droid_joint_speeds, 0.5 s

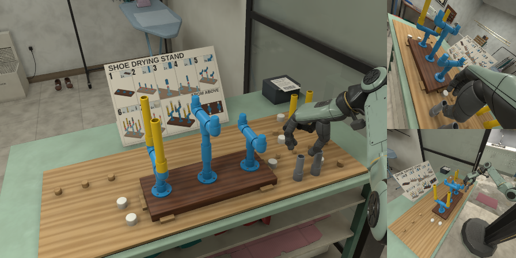R joints 45 -6 112 41 -90 -66, 437 -153 133, 10 5 -99, 89 45 11, 35, tips 20 29 148, 31 84 150, 8 83 150, -13 48 79. Torso joints 825. Base. Camera -80 436 695, 75 -37 -55, -47 -88 -6

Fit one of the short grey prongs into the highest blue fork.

[0.02, 0.00, -0.04, 0.01, 0.02, -0.04, 0.69, 0.000, 0.000, 0.000, 0.000, 0.000, 0.000, 0.000, 0.000, 0.000, 0.000, 0.000, 0.000, 0.000, 0.000, 0.000, 0.000]
